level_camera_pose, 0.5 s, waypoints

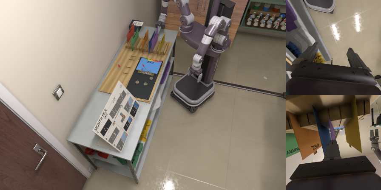R 65 1355 1738, -31 35 -89, 95 1 -33, 1. L 350 1368 1144, 0 100 0, 65 0 -76, 94. Base. Camera 1482, -5 81 58, 100 6 0
R516839684469535411595501467001 L588842536500600500565500424094 B500500500

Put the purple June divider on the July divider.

R513810677461521410591491459000
